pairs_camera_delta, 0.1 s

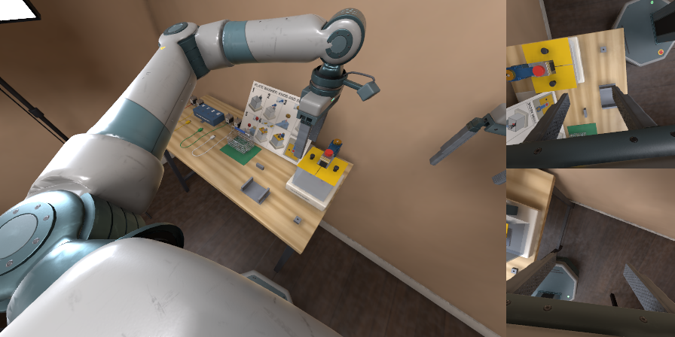R 576 1 456, 0 63 78, 88 37 -30, 128. L 157 -70 500, 1 62 78, -63 61 -48, 80. Base. Head 28 51. Camera 672, 0 -63 -78

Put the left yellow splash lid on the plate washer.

R: position x=+0 y=+0 z=+0 rotation rx=+0.0 ry=+0.1 rz=-0.1 | L: position x=-7 y=+4 z=-10 rotation rx=-0.6 ry=-0.4 rz=+0.2 | base forward=+0 left=+0 turn_left=+0.0
